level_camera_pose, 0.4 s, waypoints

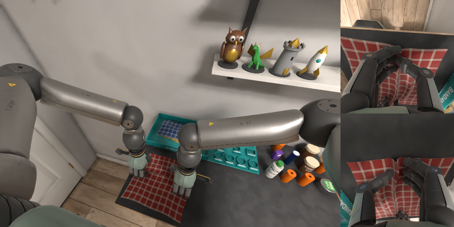R 55 632 232, -1 100 -3, -31 -3 -95, 18, tips 0 -17 144, 23 20 147, 0 19 147, -23 19 147. L -126 633 298, -1 100 -3, 31 3 95, 0, tips 0 5 142, 23 -2 143, 0 -11 146, -23 -3 144. Base. Camera 650, 0 69 72, 100 0 0
R514658308499600497469497405018t500500500i500500500m500500500r500500500 L469658324499600497531503595000t500500500i500500500m500500500r500500500 B500500500

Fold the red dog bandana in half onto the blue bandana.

R514659308499600497470497405007t500505502i500492500m500492500r500491500 L469659324499600497531504595000t500493496m500509497r500501499
